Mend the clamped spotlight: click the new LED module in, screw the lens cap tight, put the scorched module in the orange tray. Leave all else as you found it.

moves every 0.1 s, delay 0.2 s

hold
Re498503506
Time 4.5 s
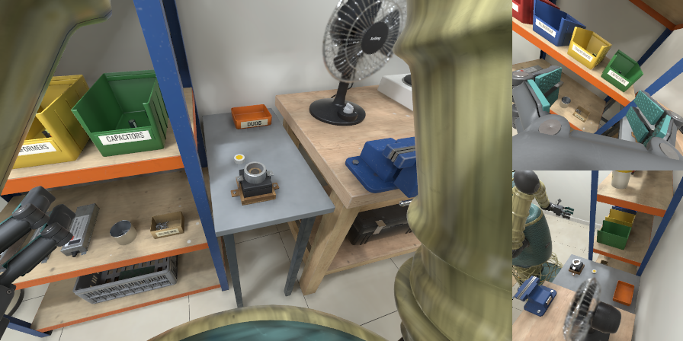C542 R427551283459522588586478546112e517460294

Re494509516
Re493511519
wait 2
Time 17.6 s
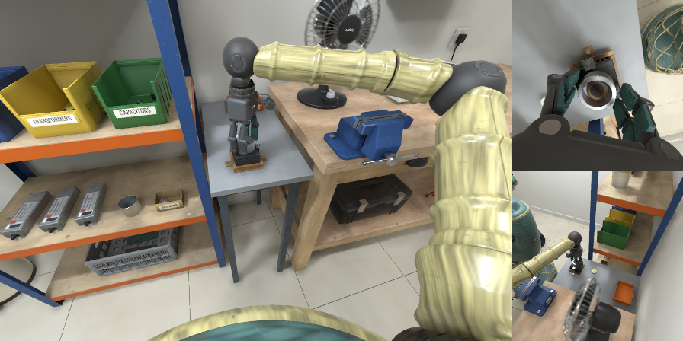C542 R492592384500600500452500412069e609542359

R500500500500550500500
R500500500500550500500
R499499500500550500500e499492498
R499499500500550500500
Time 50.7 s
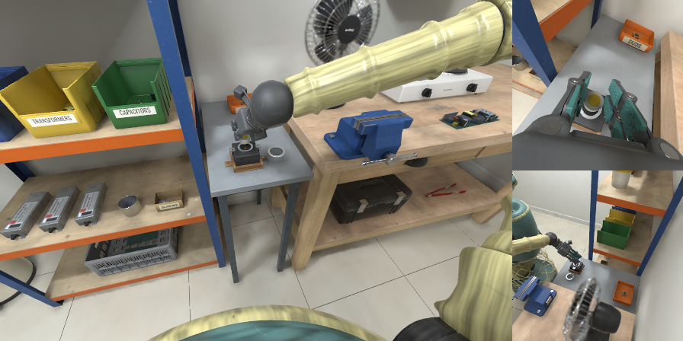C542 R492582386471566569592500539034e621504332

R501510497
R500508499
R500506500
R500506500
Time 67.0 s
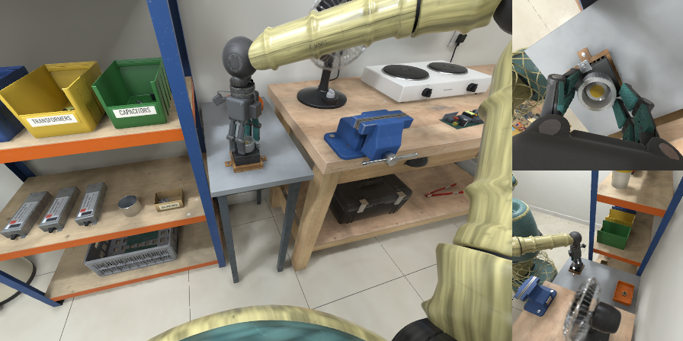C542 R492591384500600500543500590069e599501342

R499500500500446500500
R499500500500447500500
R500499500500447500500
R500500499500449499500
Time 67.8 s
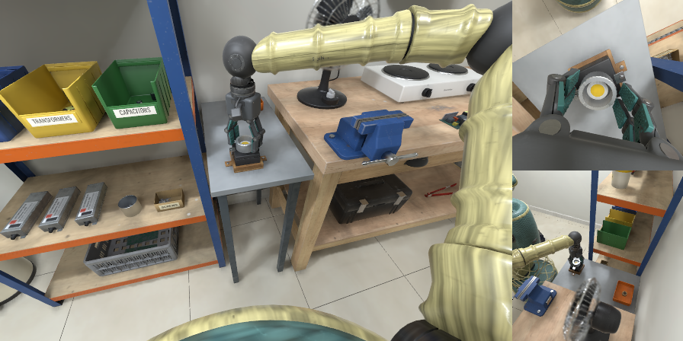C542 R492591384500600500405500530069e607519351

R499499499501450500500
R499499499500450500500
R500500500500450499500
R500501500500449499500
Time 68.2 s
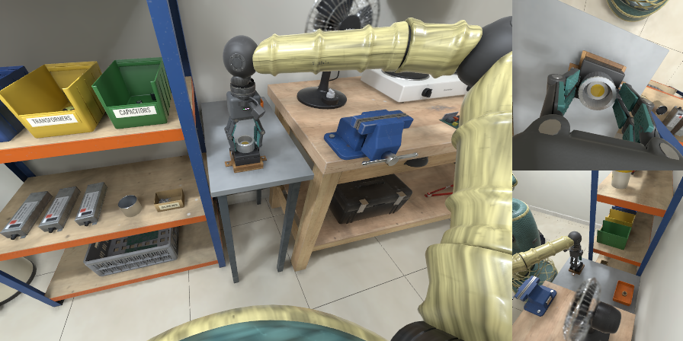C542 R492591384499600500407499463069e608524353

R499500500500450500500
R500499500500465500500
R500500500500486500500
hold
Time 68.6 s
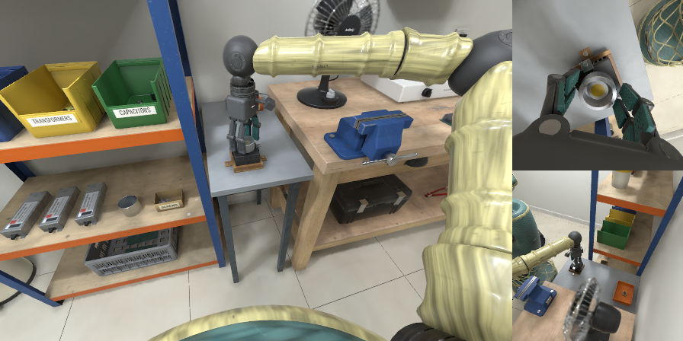C542 R492591384500600500461500408069e609530355

hold
R499499500500500500460
R500499499500500500460
R500500499500500500460
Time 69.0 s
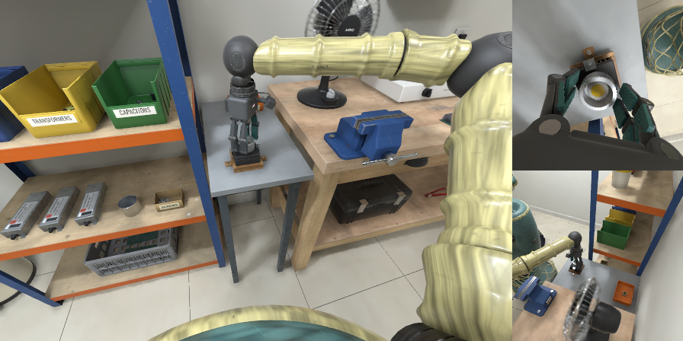C542 R492591384500600500463500407069e609530355

R500500500500500500490
R500500500500501500490
R500500500500516500490
R500500500500536500500
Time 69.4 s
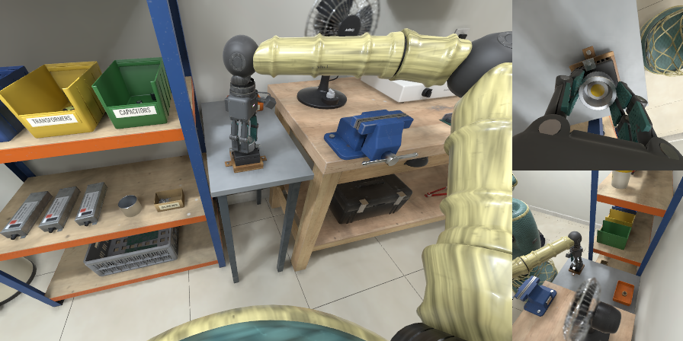C542 R492591384500600500462500407056e609530355

R500500500500548500500
R500500500500551500500
R500501500500550500500
R500501500500551500500e498489496
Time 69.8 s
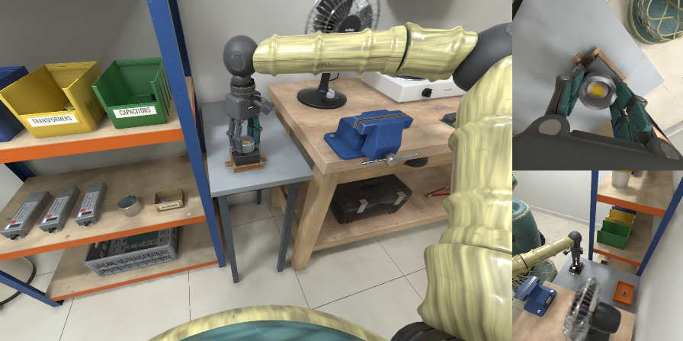C542 R492591384500600500414500449056e608525353

R500501500500551500500
R500501500500550500500
R500501500500551500500
R500501500500551500500
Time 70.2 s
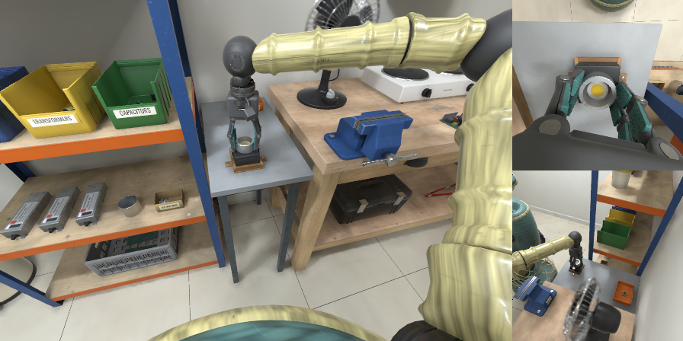C542 R492591384500600500403500524056e607519351

R500501500500552500500
R500501500500553500500
R500501500500553500500
R500501500501553500500
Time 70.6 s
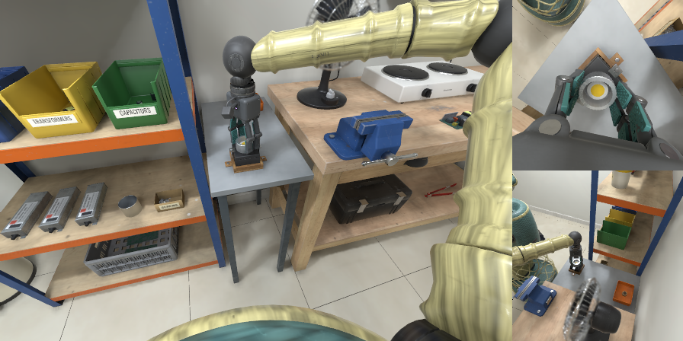C542 R492591384500600500449500586056e604512348

R500501500501553500500
R500501500500553500500
R500501500500553500500
R500501500501553500500
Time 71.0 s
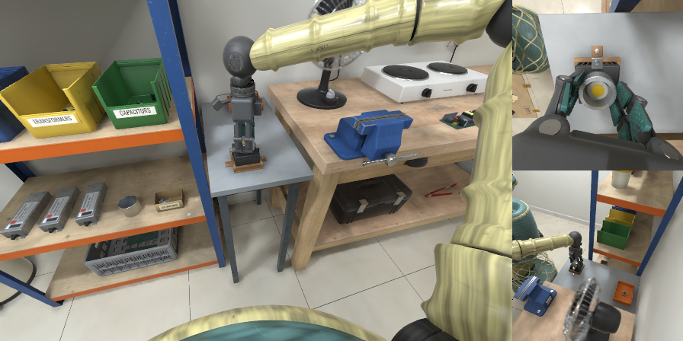C542 R492591384500600500528501596056e601503344

R500501500500553500500
R500501500500554499500
R500501500500553499500
R500501500500553500500
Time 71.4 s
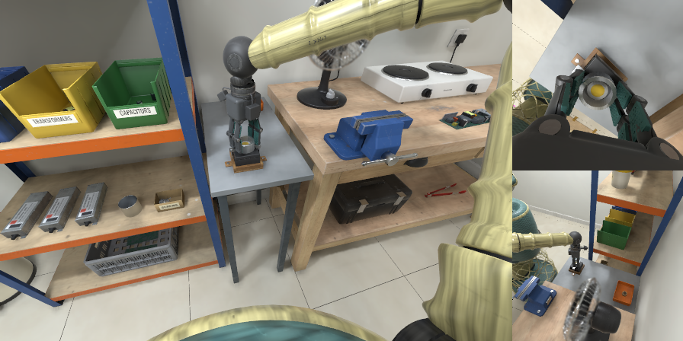C542 R492591384500600500589500545056e595493338

R500501500500553499500
R500501500500553499500
R500502500500553500500
R501502500500553499500
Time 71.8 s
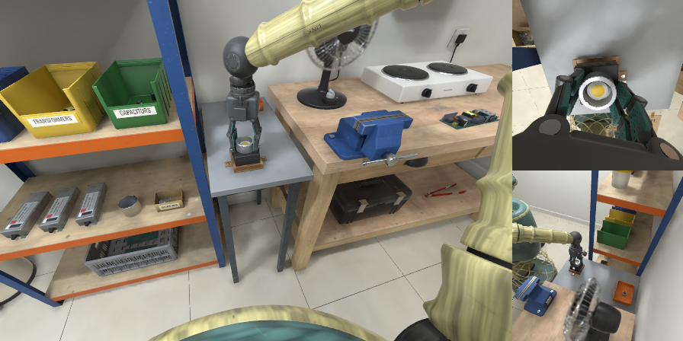C542 R492591384500600500594500466056e587482331

R501502500500553499500
R501502500500554499500
R501502500500553499500
R501502500500553498500
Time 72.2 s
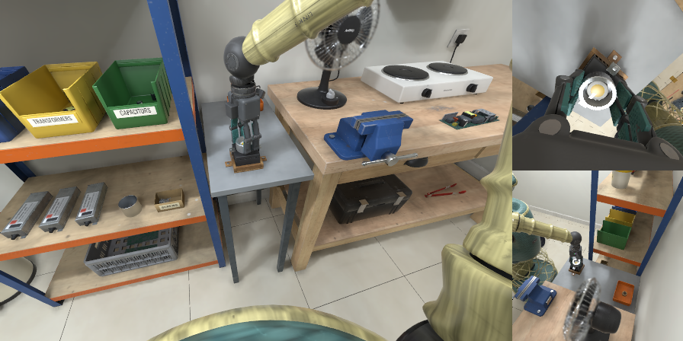C542 R492591384499600499539500408056e575472322

R501502500500553498500
R501502500500554499500
R501502500500546499500
R501502500500525499500
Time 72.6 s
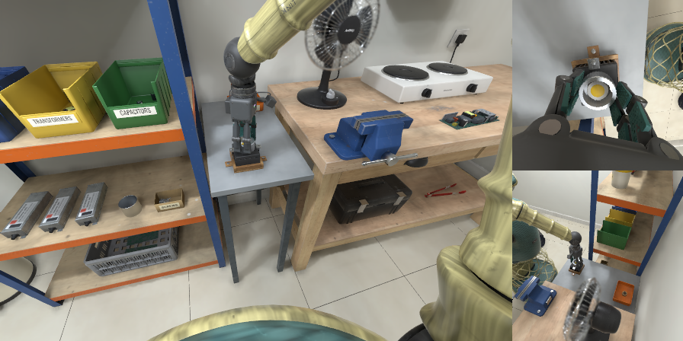C542 R492591384499600500459500409056e558463312

R501502500500508499500
hold
hold
R500500500500500500500
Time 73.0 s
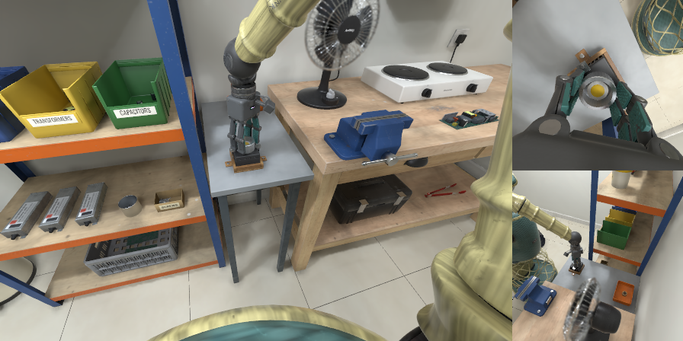C542 R492591384499600500439500421056e552461308

hold
hold
hold
R500500500500500500500
hold
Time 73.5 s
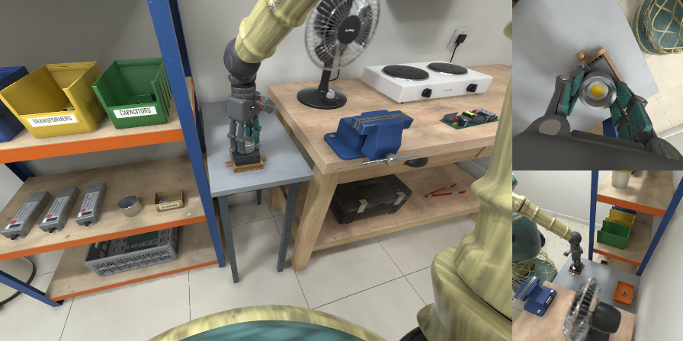C542 R492591384499600500438499421056e552461308

hold
hold
R500500500500499500513
hold
hold
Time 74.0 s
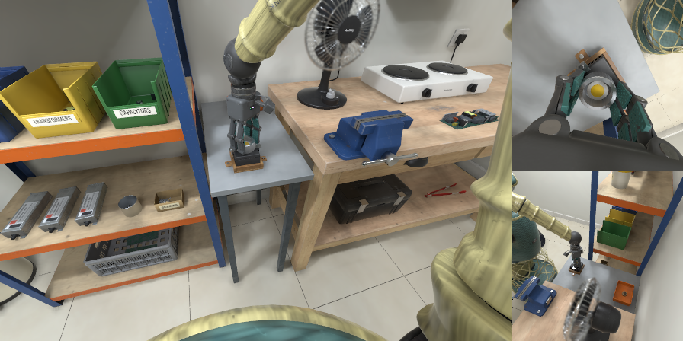C542 R492591384499600500438499422056e552461308

hold
R499500499500498500500
R500501499500480499500
R500501500500460498500
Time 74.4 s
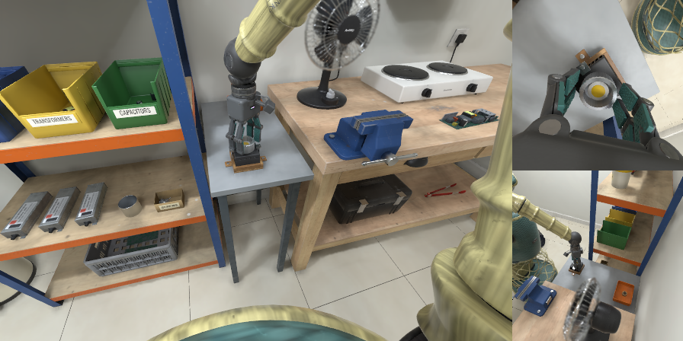C542 R492591384499600500439499421069e552461308

R501501501500451499500
R500501500499449500500
R500500499499449500500
R500500500500450500500
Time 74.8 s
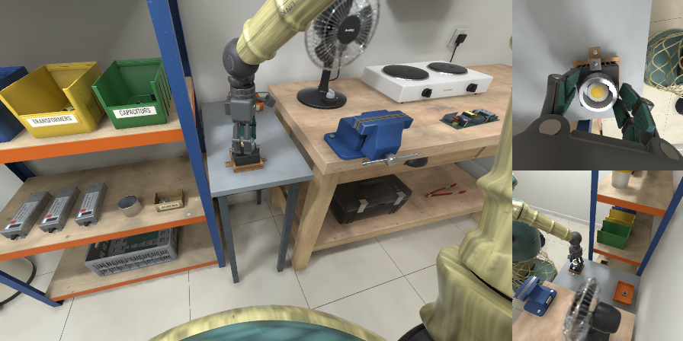C542 R492591384500600500503500400069e567468318

R499500500500449500500
R499500500500450500500
R500500500499450500500
R500500499499449500500
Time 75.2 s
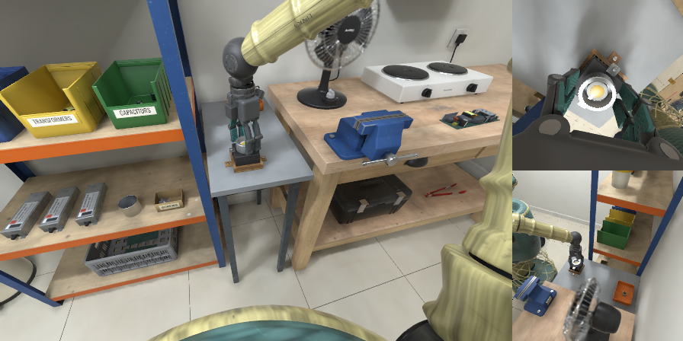C542 R492591384500600500572500431069e582478327

R499500500500450500500e522523516
R499500500500450500500
R499500499500449500500
R500500500499449500500
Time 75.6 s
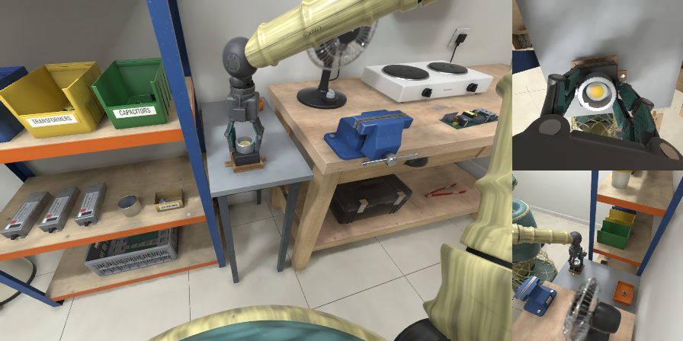C542 R492591384500600500600500502069e592488335

R500500500499450500500
R499500500500450500500
R500500500500450500500
R500500500500450500500
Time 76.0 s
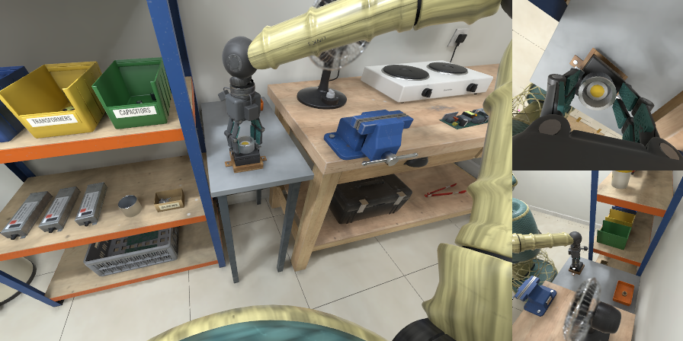C542 R492591384500600500570500572069e599499341

R499500500500449500500
R499500499499449500500
R500500499500449500500
R500500500500450500500
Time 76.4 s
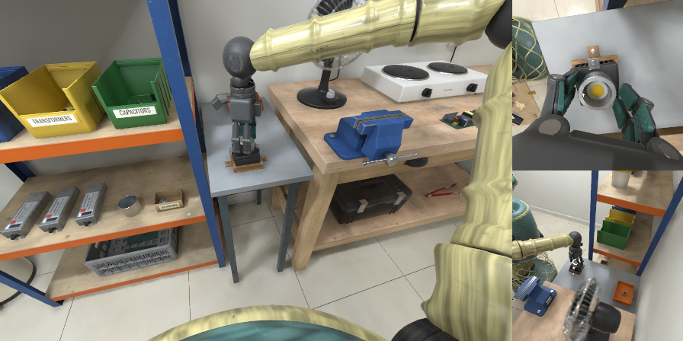C542 R492591384500600500499500600069e603508346

R499500500500450499500
R499501500500451499500
R500500500500467500500
R500499500500487500500
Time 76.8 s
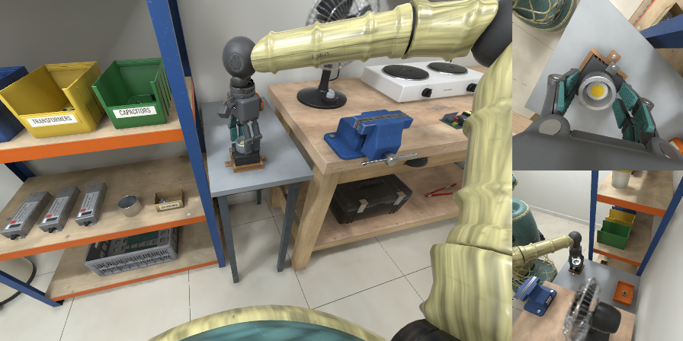C542 R492591384500600500430500571069e606516350

hold
hold
R500500499500500500460
R500500499500500500460
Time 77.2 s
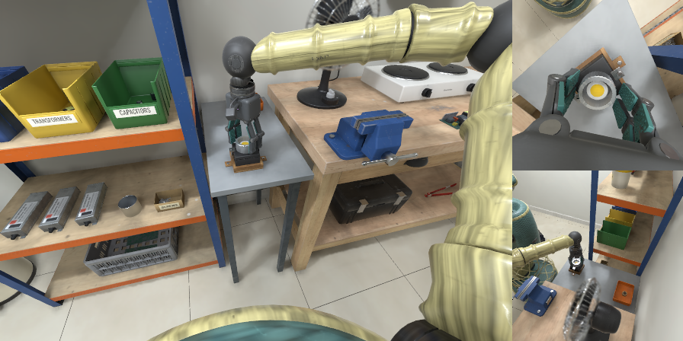C542 R492591384500600500422500563069e606517350

R500500500500500500460
R500500500500500500460
R500500500500502500490
R500500500500517500490
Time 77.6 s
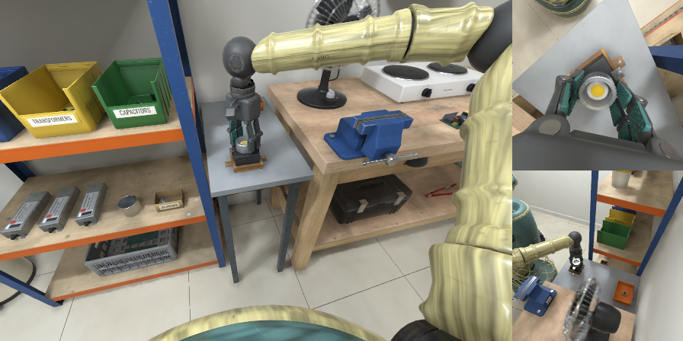C542 R492591384500600500422500563056e606517350

R500500500500537500490
R500500500500547500500
R500500500500548501500
R500500500500548501500
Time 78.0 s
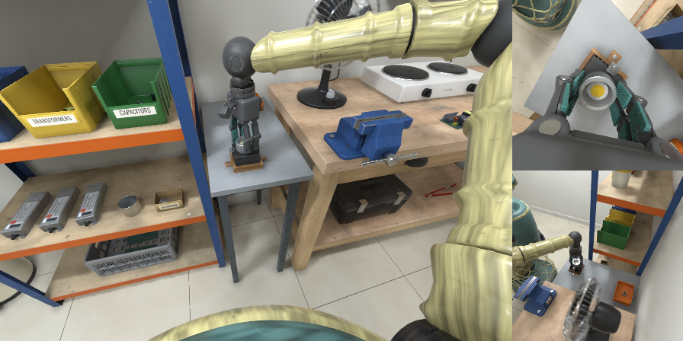C542 R492591384500600500459500591056e604512348

R500500500500549500500
R500500500500549500500
R500500500500549500500
R500501500500549500500
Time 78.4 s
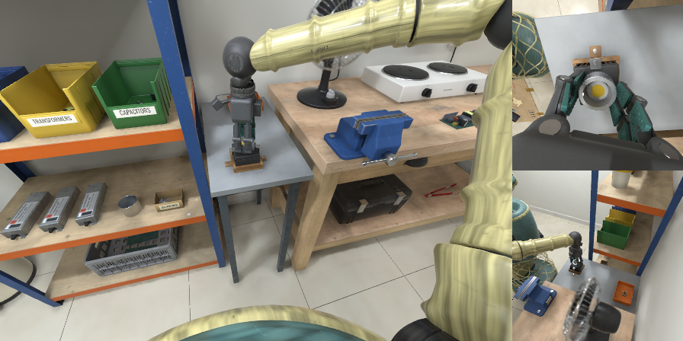C542 R492591384500600500532500595056e602504344

R500501500500549500500
R500501500500549500500
R500501500500548500500
R500501500500549500500
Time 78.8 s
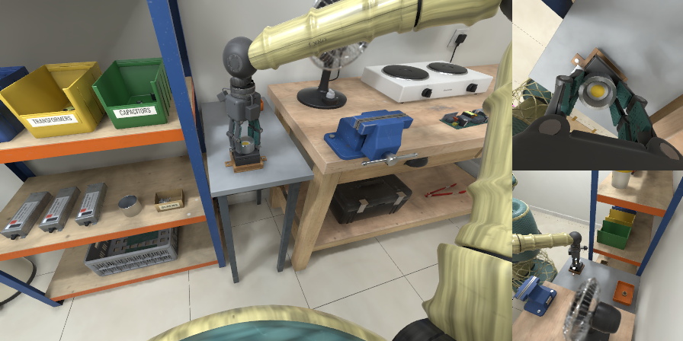C542 R492591384500600500588500547056e596495339

R500501500500549500500
R500501500500549500500
R500501500500549500500
R500501500500548500500
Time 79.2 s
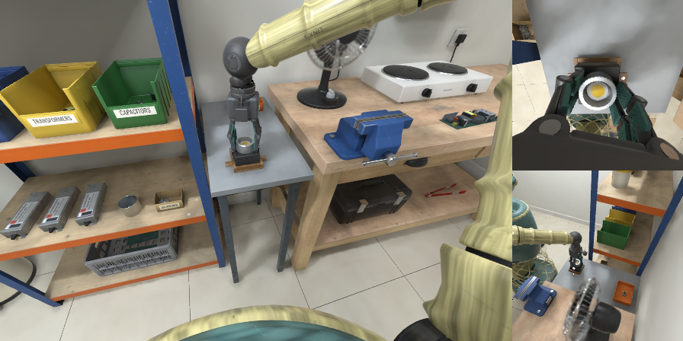C542 R492591384500600500596500474056e589485333

R501501500501548499500
R501501500501545499500
R501501500500541499500e485488490
R501501500500534499500e492494495
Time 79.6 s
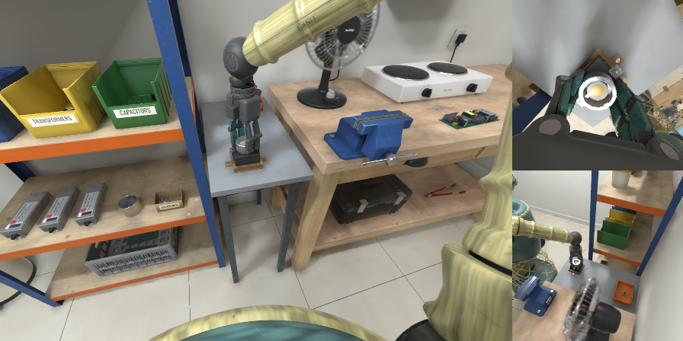C542 R492591384500600500561500421056e582478327

R501501500500528500500
R501501500500523499500
R501501500500519499500
R501501500500515499500
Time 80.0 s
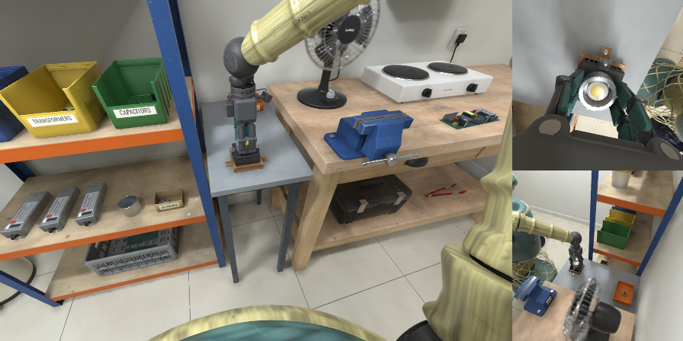C542 R492591384499600500514500401056e575472322

R501501500500512499500
R500501500501508500500
hold
hold
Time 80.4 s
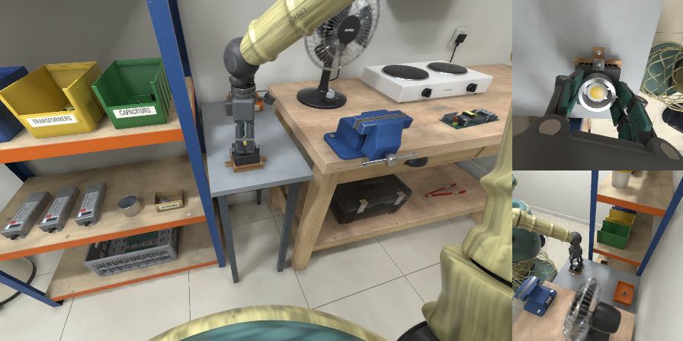C542 R493591384500600500498500400056e572470320

hold
R499501500500505500500
R499501500500509500500
hold
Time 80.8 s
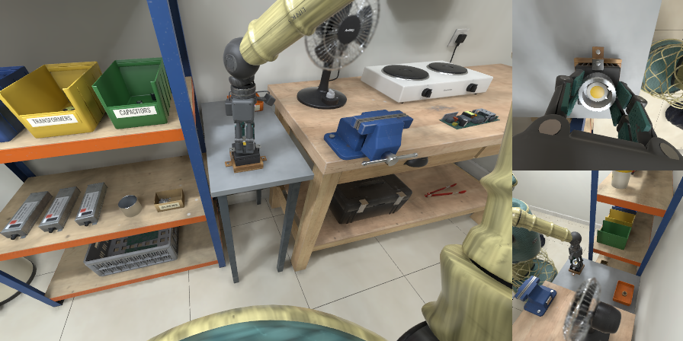C542 R492591384500600500494500400055e571469320

R501501500500503500500
hold
hold
R500500500500500500500
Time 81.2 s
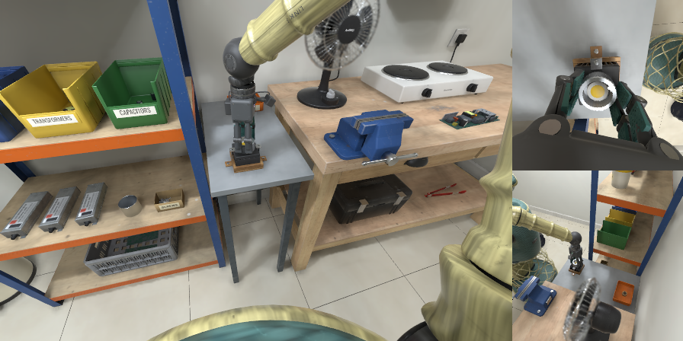C542 R492591384500600500489500401055e570469319

hold
hold
hold
R500500500500500500525
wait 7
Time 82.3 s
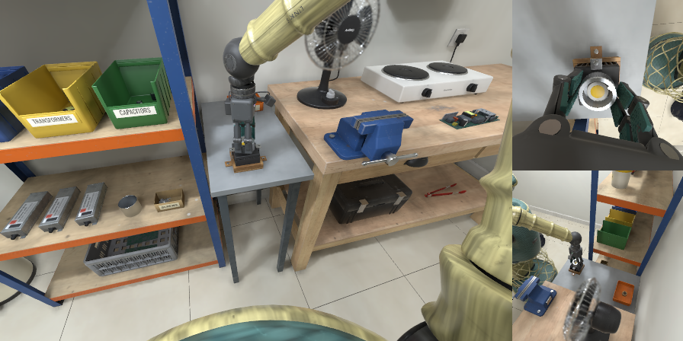C542 R492591384500600500489500401078e570469319

R500497500
R500490500500501500500
R500481499502501503500
R501471499505501512500
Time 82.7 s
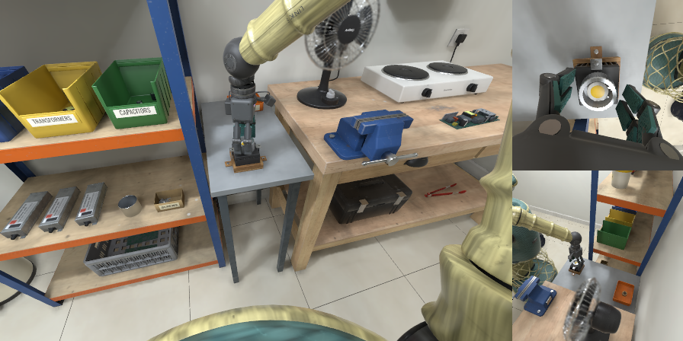C542 R492590384500600500489500401080e570468318

R505466498507500520500
R511467496509500524500
R514470494510500526500
R517473492510500526500e578522472
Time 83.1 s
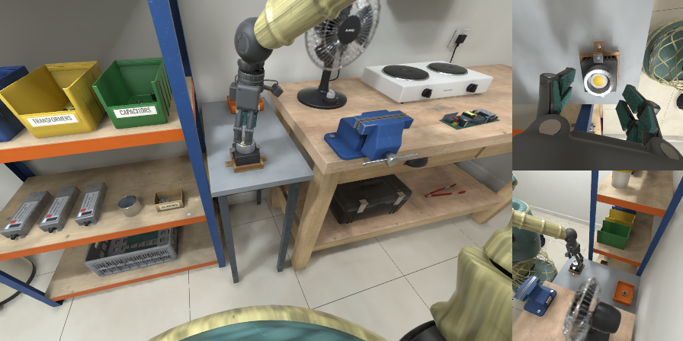C542 R494578384479597508487506401080e593469309

R520476492509500524500
R519479493508500522500
R517481494507499519500
R513486495505499513500
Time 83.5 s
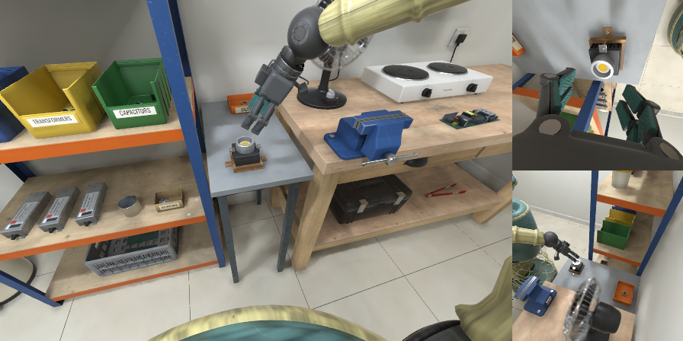C542 R501568381449583520484514402080e619477300

R508491496502500506500e525521494
R503495497e512511498
hold
R500500500
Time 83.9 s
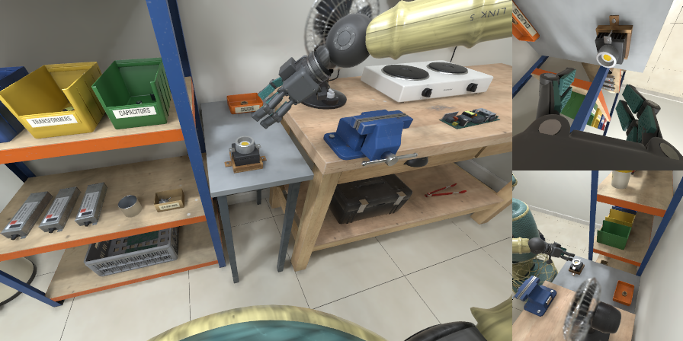C542 R507561379433569526481518403080e640492295

hold
hold
hold
hold
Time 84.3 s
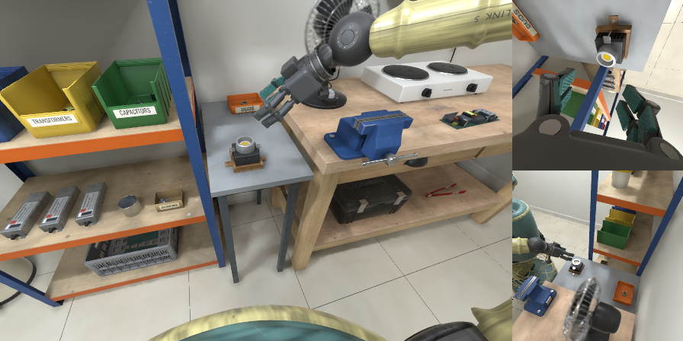C542 R507561379433570526481518403080e640492295

hold
hold
hold
hold
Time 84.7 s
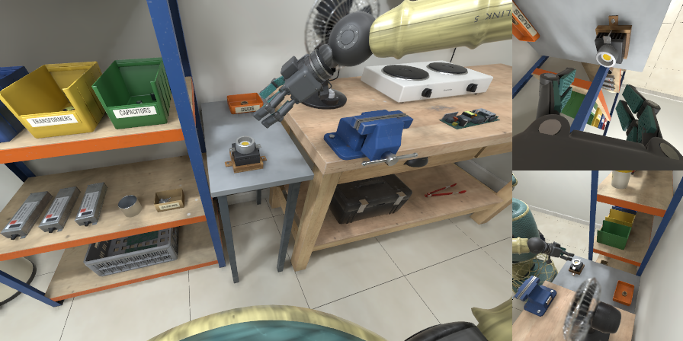C542 R507561379433570526481517403080e640492295

hold
hold
hold
hold
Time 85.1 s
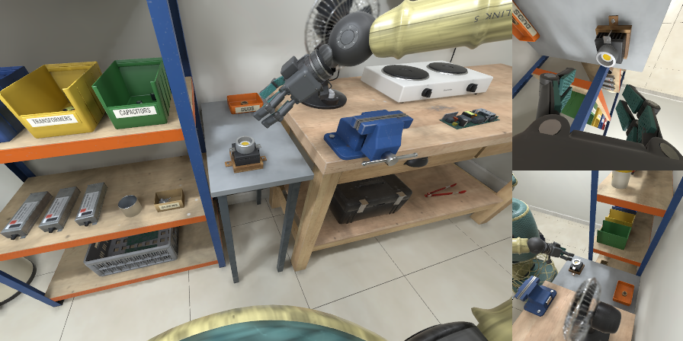C542 R507561379433570526481517403080e640492295

done
